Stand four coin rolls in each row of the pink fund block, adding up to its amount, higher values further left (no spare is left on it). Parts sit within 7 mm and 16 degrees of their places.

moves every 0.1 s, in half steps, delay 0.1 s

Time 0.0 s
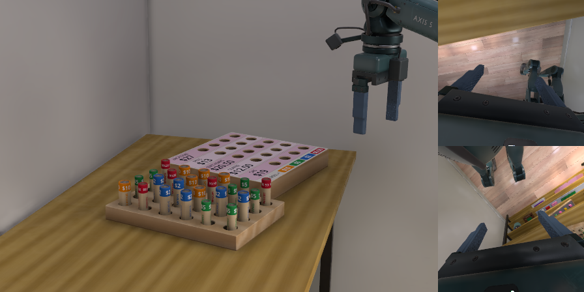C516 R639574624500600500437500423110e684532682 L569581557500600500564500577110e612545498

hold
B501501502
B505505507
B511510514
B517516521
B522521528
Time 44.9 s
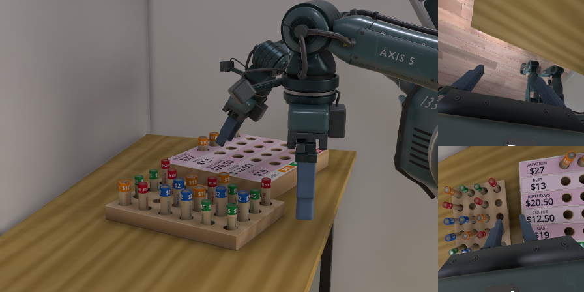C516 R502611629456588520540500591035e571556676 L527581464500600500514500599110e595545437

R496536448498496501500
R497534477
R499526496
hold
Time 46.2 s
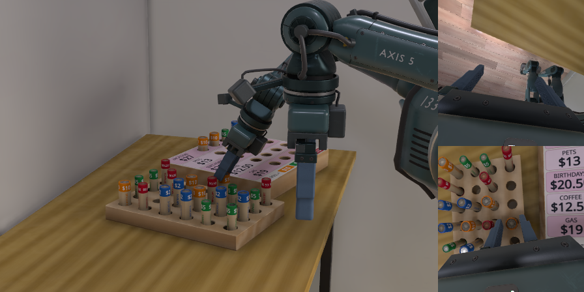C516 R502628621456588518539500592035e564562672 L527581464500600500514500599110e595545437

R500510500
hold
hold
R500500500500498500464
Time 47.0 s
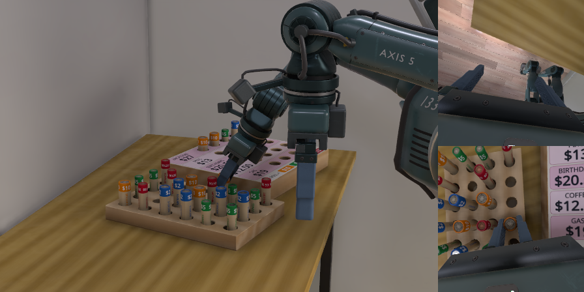C516 R502630621455588518538500592024e564563672 L527581464500600500514500599110e595545437

R500478500
R498456501
R499432506e517466502
R499418516500502500500
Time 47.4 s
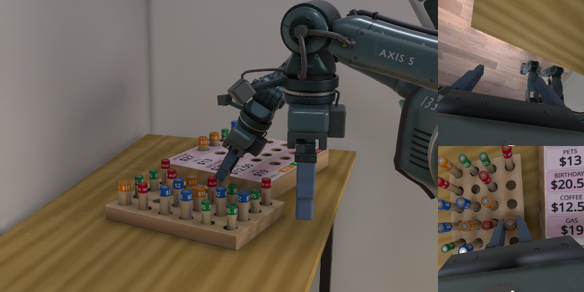C516 R502623621456588518538501592023e566559673 L527581464500600500514500599110e595545437

R499420546500506500500
R499434578500510500500
R496456601501512502500
R498472610503514500500
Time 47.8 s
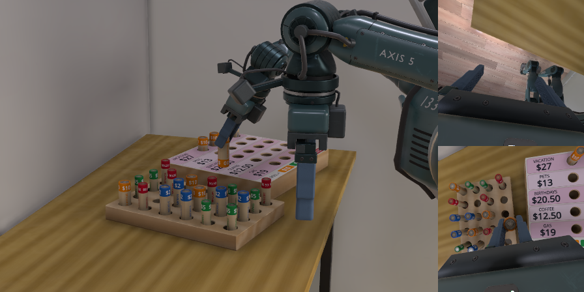C516 R502609635457588520544501590023e575557679 L527581464500600500514500599110e595545437

R497482612502514499500e552510536
R497488615500514500500e550512533
R497494612501514502500e545518529
R497500612501514502500e538520524
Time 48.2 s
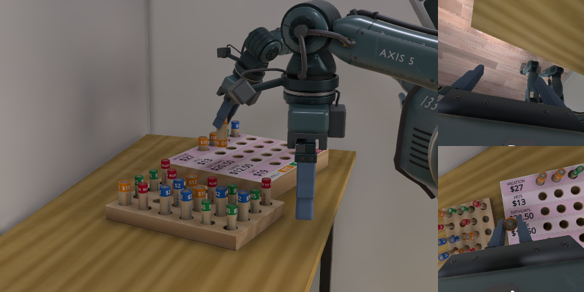C516 R501606659459588525553500585023e586560687 L527581464500600500514500599110e595545437

R497506612500514500500e532520519
R498508610500514500500e528522517
R499522591502512499500e520522513
R498532567503510500500e510514507
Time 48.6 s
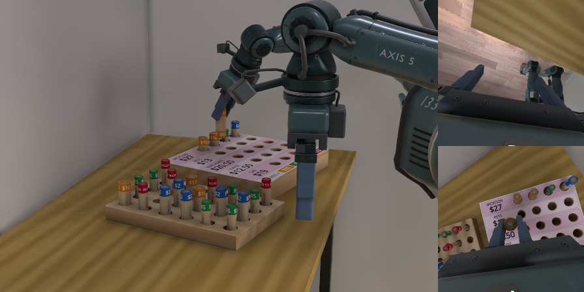C516 R501609681462588528560500580023e592564690 L527581464500600500514500599110e595545437

R499536536
R500528510
R502518499
hold
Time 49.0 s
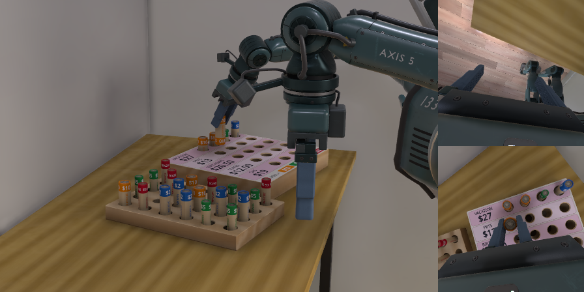C516 R500615686462588530562500578023e593566691 L527581464500600500514500599110e595545437

hold
hold
R500512497
R499526496
R500534497
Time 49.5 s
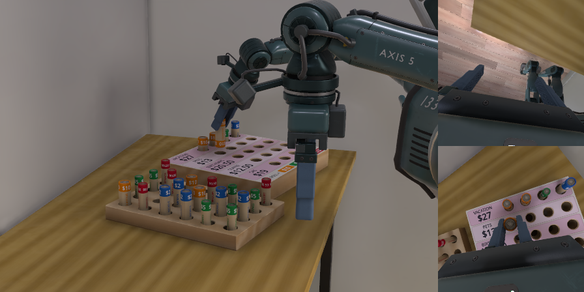C516 R500618685462588530562500578023e592567691 L527581464500600500514500599110e595545437

R500534497
R502540499
R502546499
R502540499
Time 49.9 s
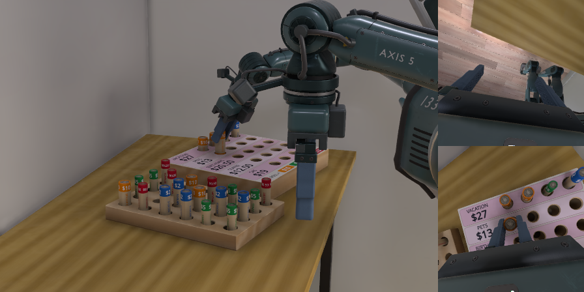C516 R500627685462588530563500578023e592570691 L527581464500600500514500599110e595545437

R502526499
R500512500
hold
hold
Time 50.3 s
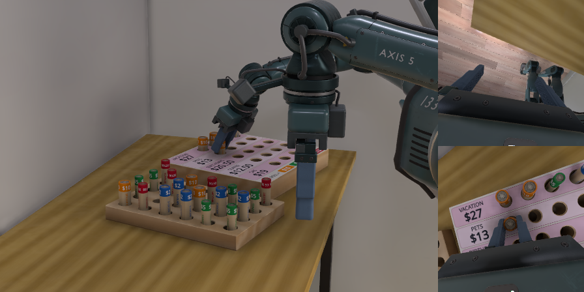C516 R500631685462588530562500578023e591571691 L527581464500600500514500599110e595545437

hold
R500500497500500500512
hold
R500500500
hold
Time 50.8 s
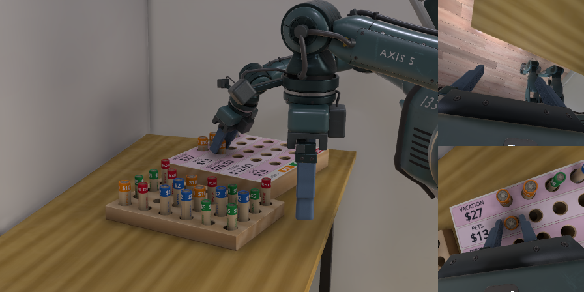C516 R500630685462588530562500578035e591571691 L527581464500600500514500599110e595545437

R501490502
R500470500
R497446490
R492430476500498500500e495474494
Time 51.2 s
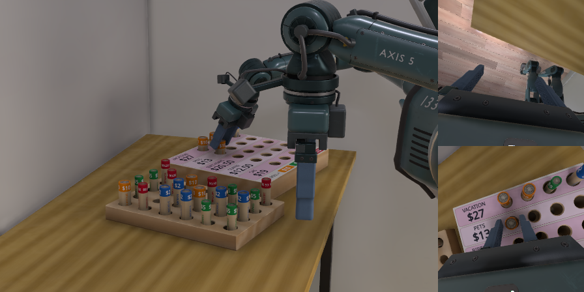C516 R500625685462588530562500578035e592569691 L527581464500600500514500599110e595545437

R484432449500494500500e479466486
R477446420500492500500e463466478
R472462401499490498497e450468470
R471476392499488498500e443472465
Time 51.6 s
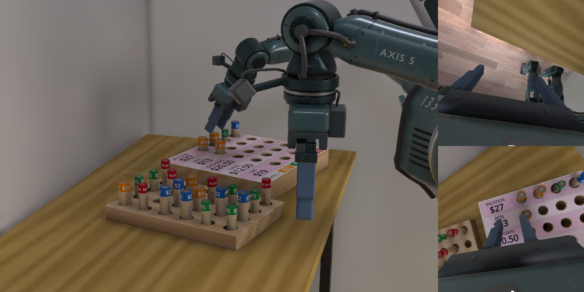C516 R496613669461588528558500581033e585562687 L527581464500600500514500599110e595545437

R469484390500488500500e443476461
R470494387498490501500e441478455
R469496390498490501500
R469498390500488500500
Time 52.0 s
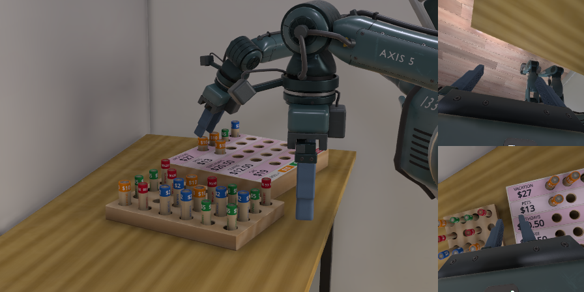C516 R490611646459588525551500586032e572558677 L527581464500600500514500599110e595545437

R470500387500488500500
R470500387500488500500e440488435
R470502387498488501500e444486430
R471508389498488501500
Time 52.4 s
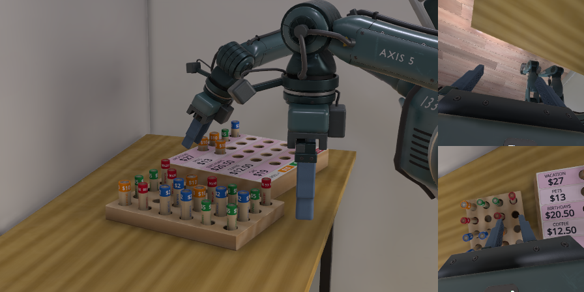C516 R483610623457588521544500590032e560555664 L527581464500600500514500599110e595545437

R474518399500490500500
R478530421500492500500
R485534451
R494536479
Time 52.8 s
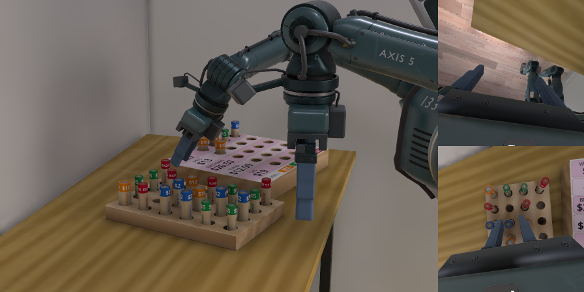C516 R479616606456588519539500592032e551558652 L527581464500600500514500599110e595545437

R499526496498498501500
hold
R500502500
hold
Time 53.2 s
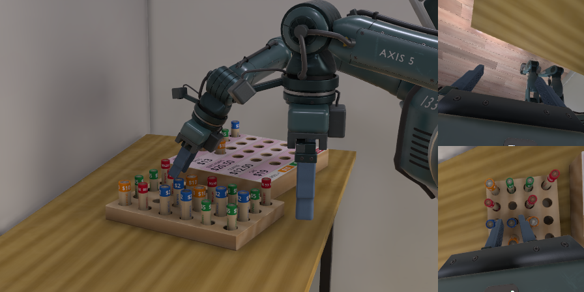C516 R478619605455588518538501592032e550559652 L527581464500600500514500599110e595545437

hold
R499516498
R497532500
R497544500
R499540498
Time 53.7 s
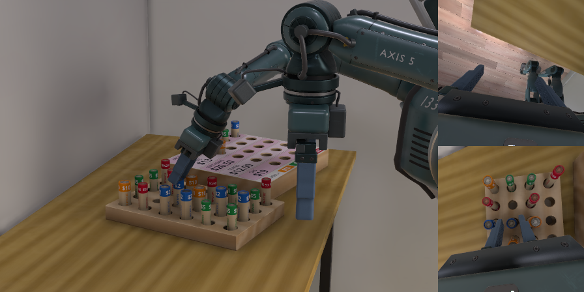C516 R478624605455588518538500592032e550561652 L527581464500600500514500599110e595545437

R502528499e496504495
R500514500e498496494
Re499500498
hold
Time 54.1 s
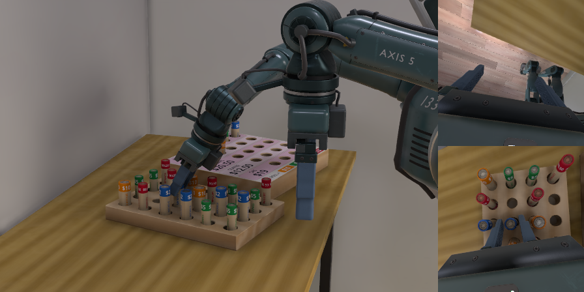C516 R478629605455588518538501592032e549563651 L527581464500600500514500599110e595545437

hold
R500500500500500500467
hold
hold
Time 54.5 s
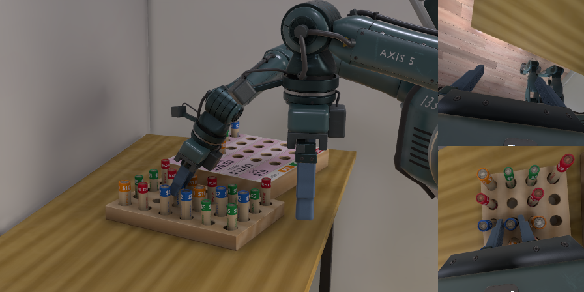C516 R478629605455588518538501592026e549563651 L527581464500600500514500599110e595545437

hold
R500496500
R500480500
R500456500
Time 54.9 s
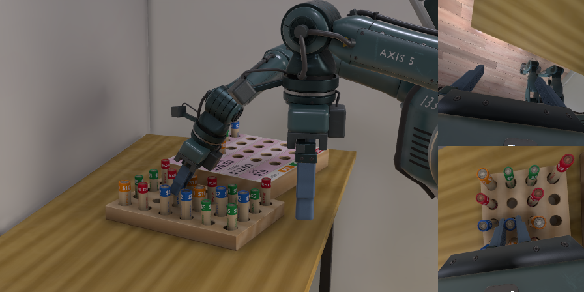C516 R478628605456588518538500592020e549563651 L527581464500600500514500599110e595545437

R501428502
R502410506
R505404524500502500500
R514410545500506500500e532458526
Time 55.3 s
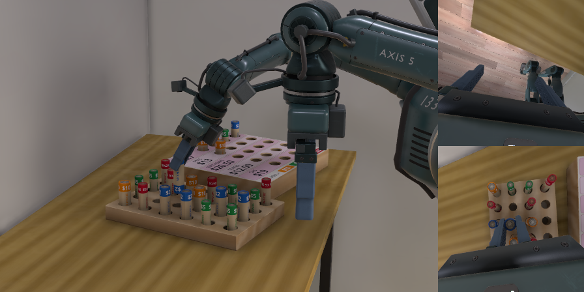C516 R479611607456588518538501592020e552556653 L527581464500600500514500599110e595545437

R523438573500508500500e542470549
R531468597502508499500e550488565
R533490610502508499500e557500575
R536498611500510500500
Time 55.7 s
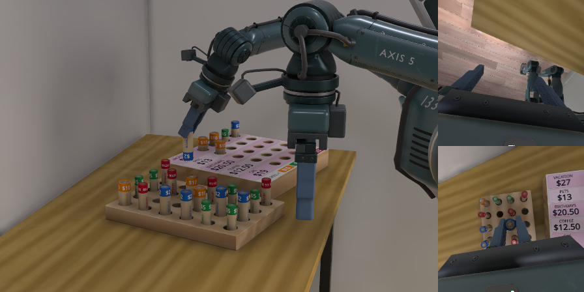C516 R484602625457588521544500590020e562552665 L527581464500600500514500599110e595545437

R536498611500510500500
R536500611502510499500
R535500609500510500500
R535498609500510500500e566516550
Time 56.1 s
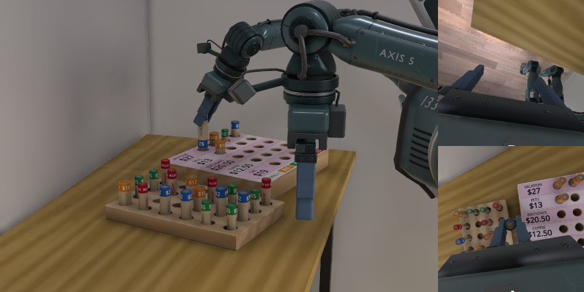C516 R492602648458588523550501587020e575556679 L527581464500600500514499599110e595545437

R535498612500510500500e564516544
R535498609502510499500e562518538
R535500609502510499500
R535502609502510499500
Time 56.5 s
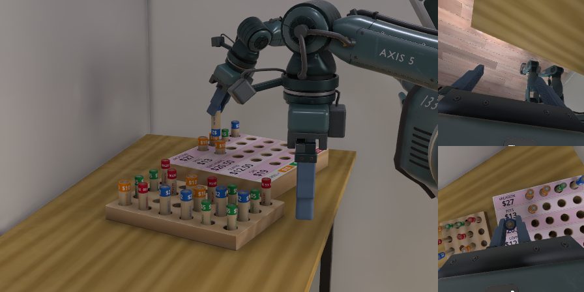C516 R500602672461588526556500583020e589561688 L527581464500600500514500599110e595545437

R534508607501510502500
R534518605501510502500
R528534579500508500500
R518544554
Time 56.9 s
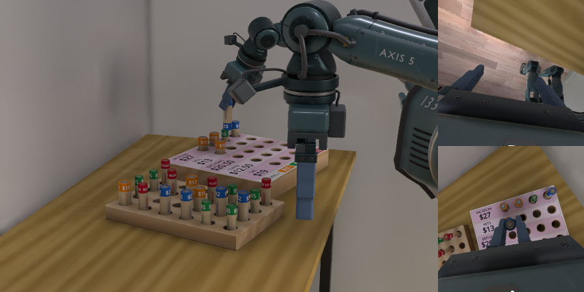C516 R506606692462588529561501579020e600567693 L527581464500600500514500599110e595545437

R508542527
R503532510
R502518499
hold
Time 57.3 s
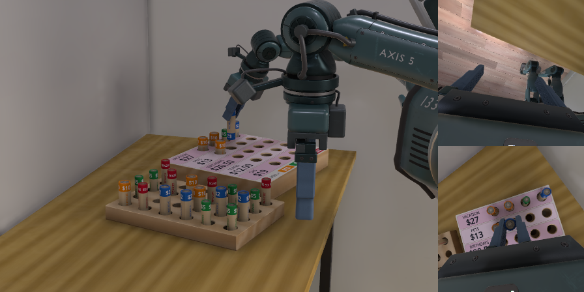C516 R507614696462588529562500579020e601570694 L527581464500600500514500599110e595545437

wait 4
R498498501
hold
hold
hold
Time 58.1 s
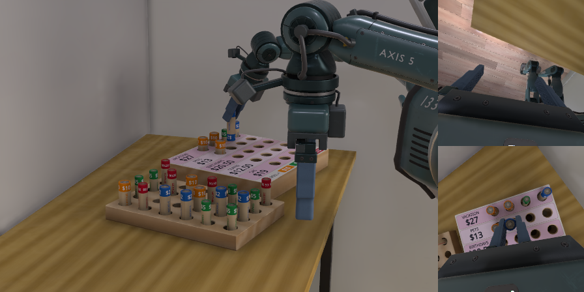C516 R507614696462588529562500579020e601570694 L527581464500600500514500599110e595545437

R500514500
R498530501e500500500
R500536503
R500534500
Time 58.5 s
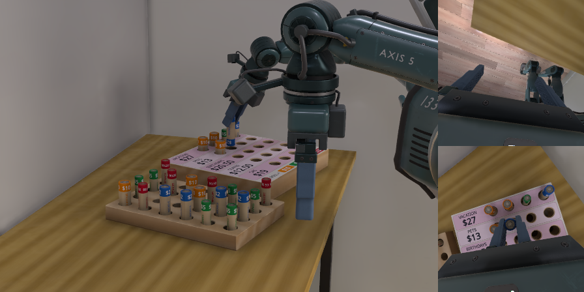C516 R507619696462588529562500579020e601571694 L527581464500600500514500599110e595545437

R502542499
R502548499
R500538500
R502526499
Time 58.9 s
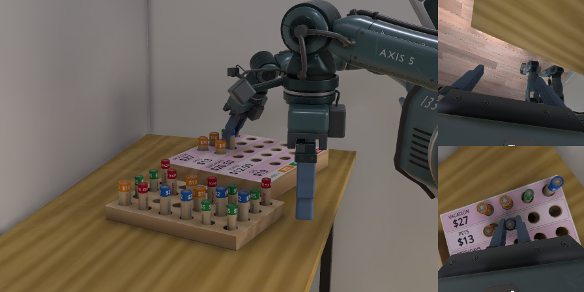C516 R507627696462588529562500579020e601572694 L527581464500600500514500599110e595545437

R502512499
hold
R500500500
hold
R500502500500500500512
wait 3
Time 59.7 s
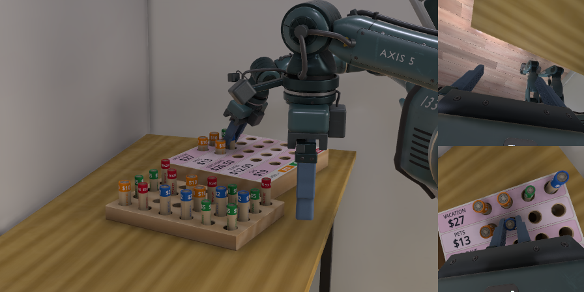C516 R507629696462588529562500579020e601573694 L527581464500600500514500599110e595545437

hold
hold
R500496500
R498480501
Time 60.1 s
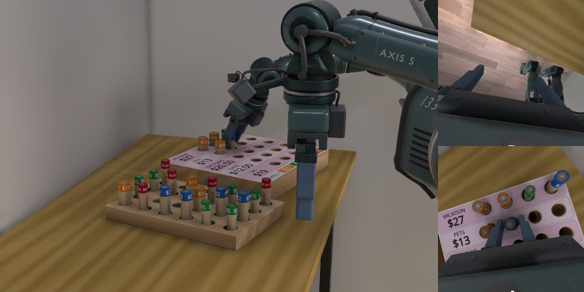C516 R507629696462588529562500579032e601573694 L527581464500600500514500599110e595545437

R497460500
R496438495
R492428486
R475432464500496500500e474470489
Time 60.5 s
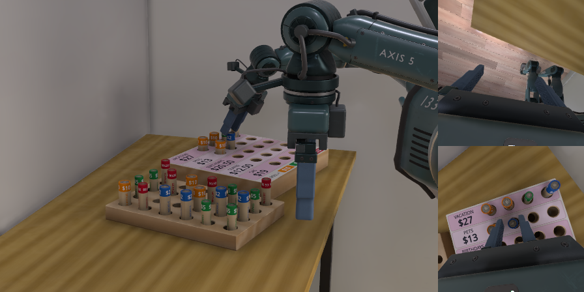C516 R507620696462588529562500579032e601572694 L527581464500600500514500599110e595545437

R460448440500492500497e453460481
R448472424502488499500
R444492417500488500500
R442502414500488500500
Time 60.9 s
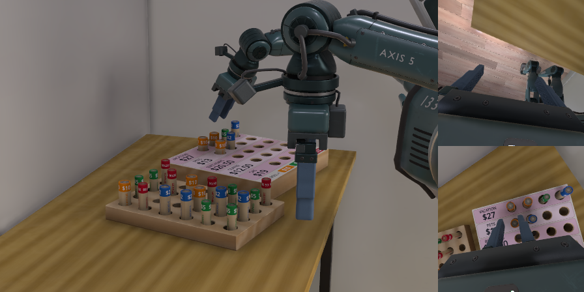C516 R496611680460588527556500583029e589564689 L527581464500600500514500599110e595545437

R442500414500488500500
R444500412500486500500
R442500414498488501500e436484456
R442502414498488501500e434484450
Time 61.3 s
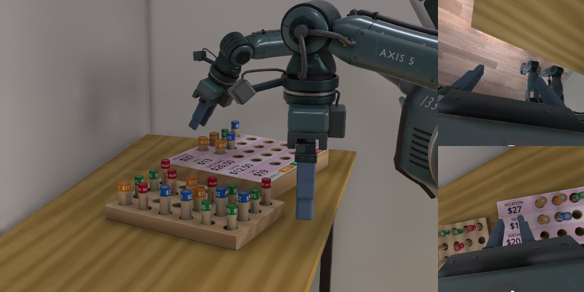C516 R486611665458588524549500587029e579562683 L527581464500600500514500599110e595545437

R442500414500488500500
R444502412500486500500
R447508417500488500500
R460524437500490500500
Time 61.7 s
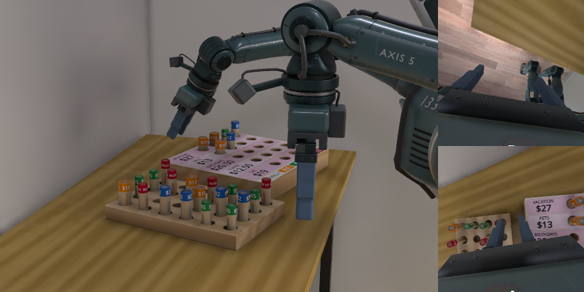C516 R472611644457588519540500592029e562560669 L527581464500600500514500599110e595545437

R474540459
R488542484
R496532495500498503500
R500516500e501500502
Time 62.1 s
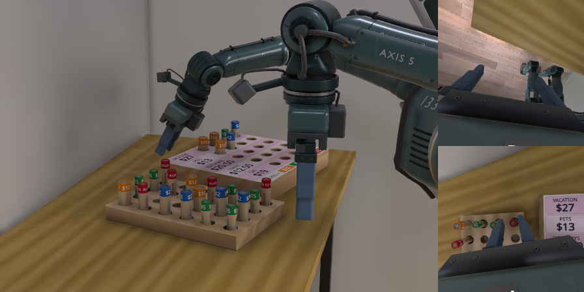C516 R469618639456588518538499592029e558563665 L527581464500600500514500599110e595545437

R501506502500500500500
hold
hold
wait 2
R501516502
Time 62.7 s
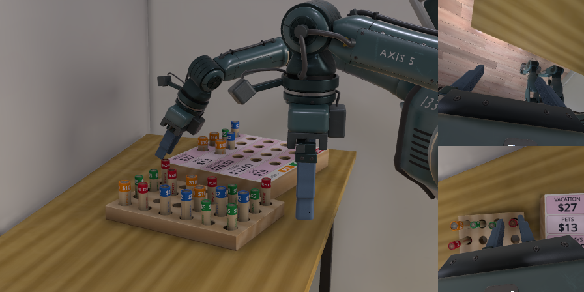C516 R469620639456588518538500593029e558563665 L527581464500600500514500599110e595545437

R500534503
R500544503
R501540502
R502528499
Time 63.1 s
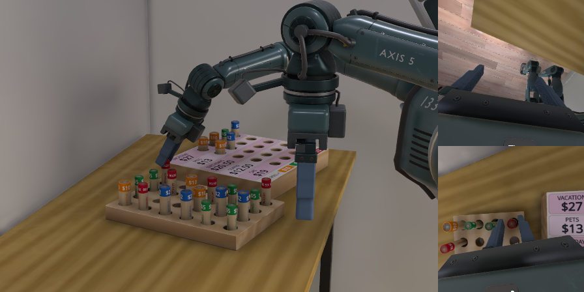C516 R469626640456588518538500593029e557566666 L527581464500600500514500599110e595545437

R500514500
R500504500
hold
R500500500500500500470
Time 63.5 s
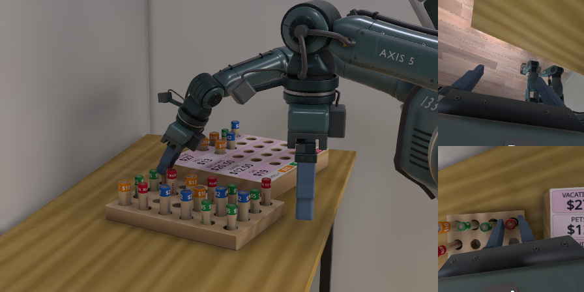C516 R469629640456588518538500593029e557567666 L527581464500600500514500599110e595545437

hold
hold
hold
R500496500
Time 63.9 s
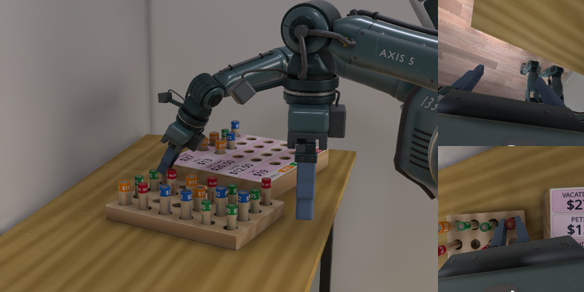C516 R469629640456588518538500593018e557567666 L527581464500600500514500599110e595545437

R500480500
R500458500
R502434503
R506418511e512462503
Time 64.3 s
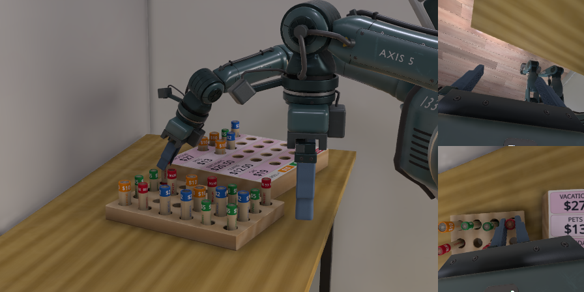C516 R469624640456588518538500593018e558564666 L527581464500600500514500599110e595545437

R519416531500504500500
R537426555500508500500
R551446577500510500500
R557462585500510500500
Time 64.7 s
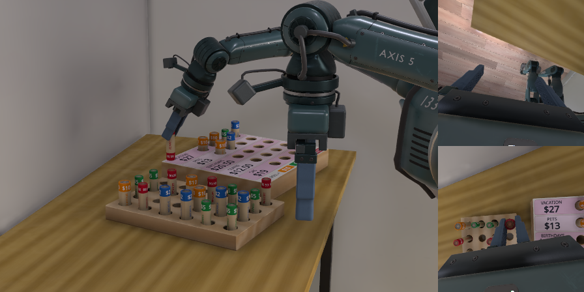C516 R474607648456588520541500591018e567558673 L527581464500600500514500599110e595545437

R558478589500510500500e567496552
R559486591500512500500
R561492594500512500500
R563494593500512500500
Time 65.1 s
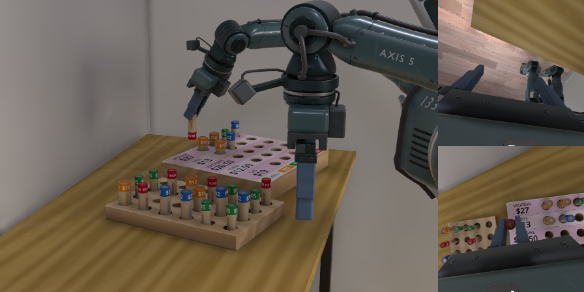C516 R487603667458588523548500588018e581559684 L527581464500600501514499599110e595545437

R563496593502512499500
R563498593502512499500
R560500592500512500500
R560500592500512500500e565520523
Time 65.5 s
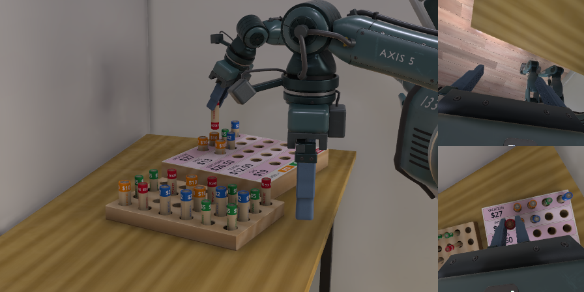C516 R500603686460588526555500584018e596565692 L527581464500600500514500599110e595545437

R562504591500512500500
R558512586500510500500
R542534561502508499500
R523552533
